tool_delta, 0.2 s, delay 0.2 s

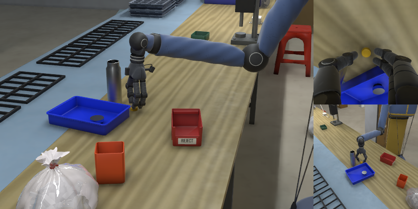R -102 733 1798, -9 99 -5, 42 0 -91, 43, tips 0 -33 176, 15 32 178, -15 32 178. Camera 770, 0 38 92, 100 1 0

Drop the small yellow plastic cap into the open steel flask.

R502500517500499500501t500499500i500501500m500501500
